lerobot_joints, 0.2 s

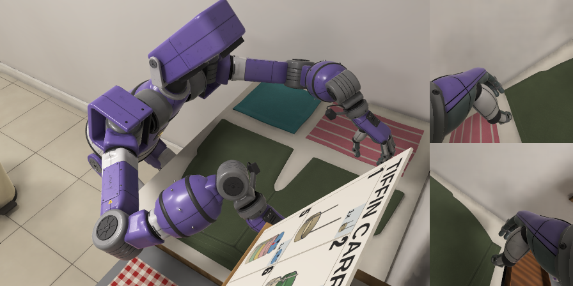R joints 110 53 -50 106 58 -89 41, 605 -243 933, 7 0 -100, 100 0 7, 47, tips 15 16 124, 21 78 125, 4 78 125, -12 78 122. L joints 117 35 -57 88 51 -87 42, 675 162 933, 7 0 -100, -100 0 -7, 47, tips 15 -16 124, 21 -77 125, 4 -77 126, -12 -78 122. Torso joints 256. Base. Camera 782 -732 1744, -42 60 -68, 83 56 -3
{"right_j1.pos": 110.2, "right_j2.pos": 53.3, "right_j3.pos": -49.8, "right_j4.pos": 106.2, "right_j5.pos": 57.7, "right_j6.pos": -88.6, "right_j7.pos": 41.4, "right_grip.pos": 49, "right_thumb_x.pos": 15.3, "right_thumb_y.pos": 16.2, "right_thumb_z.pos": 124.2, "right_index_x.pos": 20.9, "right_index_y.pos": 77.7, "right_index_z.pos": 125.3, "right_middle_x.pos": 4.0, "right_middle_y.pos": 78.1, "right_middle_z.pos": 125.1, "right_ring_x.pos": -12.1, "right_ring_y.pos": 78.5, "right_ring_z.pos": 121.6, "left_j1.pos": 117.3, "left_j2.pos": 35.1, "left_j3.pos": -57.4, "left_j4.pos": 88.3, "left_j5.pos": 50.7, "left_j6.pos": -87.4, "left_j7.pos": 42.4, "left_grip.pos": 48, "left_thumb_x.pos": 15.2, "left_thumb_y.pos": -15.9, "left_thumb_z.pos": 124.3, "left_index_x.pos": 21.1, "left_index_y.pos": -77.4, "left_index_z.pos": 125.3, "left_middle_x.pos": 4.0, "left_middle_y.pos": -77.5, "left_middle_z.pos": 125.6, "left_ring_x.pos": -12.3, "left_ring_y.pos": -77.7, "left_ring_z.pos": 121.9, "t1.pos": 256.0, "forward.pos": 0.0, "left.pos": 0.0, "turn_left.pos": 0.0}

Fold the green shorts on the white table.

{"right_j1.pos": 109.6, "right_j2.pos": 52.4, "right_j3.pos": -50.4, "right_j4.pos": 103.5, "right_j5.pos": 57.2, "right_j6.pos": -87.3, "right_j7.pos": 39.9, "right_grip.pos": 49, "right_thumb_x.pos": 15.4, "right_thumb_y.pos": 16.2, "right_thumb_z.pos": 124.3, "right_index_x.pos": 20.9, "right_index_y.pos": 77.6, "right_index_z.pos": 125.9, "right_middle_x.pos": 4.3, "right_middle_y.pos": 78.0, "right_middle_z.pos": 124.8, "right_ring_x.pos": -12.1, "right_ring_y.pos": 78.4, "right_ring_z.pos": 121.6, "left_j1.pos": 117.5, "left_j2.pos": 32.2, "left_j3.pos": -58.1, "left_j4.pos": 82.2, "left_j5.pos": 50.0, "left_j6.pos": -85.2, "left_j7.pos": 40.0, "left_grip.pos": 48, "left_thumb_x.pos": 15.5, "left_thumb_y.pos": -16.4, "left_thumb_z.pos": 124.3, "left_index_x.pos": 21.1, "left_index_y.pos": -77.5, "left_index_z.pos": 125.3, "left_middle_x.pos": 4.0, "left_middle_y.pos": -77.5, "left_middle_z.pos": 125.6, "left_ring_x.pos": -12.3, "left_ring_y.pos": -77.9, "left_ring_z.pos": 121.9, "t1.pos": 256.0, "forward.pos": -0.2, "left.pos": 0.0, "turn_left.pos": 0.0}
